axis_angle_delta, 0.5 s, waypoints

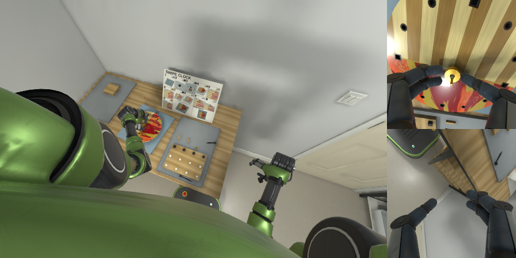R 384 -252 978, 24 35 -91, 52 74 42, 56, tips 0 -37 145, 12 36 147, -12 36 147. L 445 526 903, -7 -1 -100, 100 0 -7, 31, tips 0 24 129, 12 -23 131, -12 -23 131. Base. Camera 92 23 1828, 43 16 -89, 34 -94 0

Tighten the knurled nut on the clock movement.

right position: 0.0 0.0 0.0; rotation: 1.00 -0.01 0.05 0.1; gripper: 5.6; thumb: 0.0 0.0 0.0; index: 0.0 0.0 0.0
left position: 0.3 0.0 0.1; rotation: 0.03 -0.03 1.00 32.3; thumb: 0.0 0.0 0.0; index: 0.0 0.0 0.0; middle: 0.0 0.0 0.0
base: 0.0 0.0 0.0
